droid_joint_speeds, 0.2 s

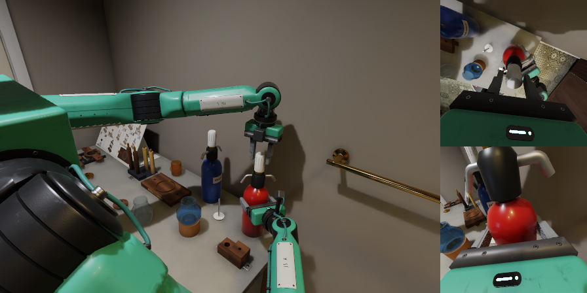R joints 27 35 -41 85 -61 29 -80, 681 -131 144, 53 83 -16, 84 -54 0, 89. L joints 84 -10 -73 50 -106 100 67, 679 -135 317, -1 0 -100, 17 -99 0, 45. Torso joints 667. Base. Camera 58 -484 700, 68 58 -44, 66 -75 3

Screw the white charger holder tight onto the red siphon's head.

[0.00, 0.00, 0.00, 0.00, 0.00, 0.00, 0.00, 0.35, -0.05, 0.02, 0.09, 0.07, -0.12, 0.03, 2.27, 0.59, 0.000, 0.000, 0.000, 0.00]
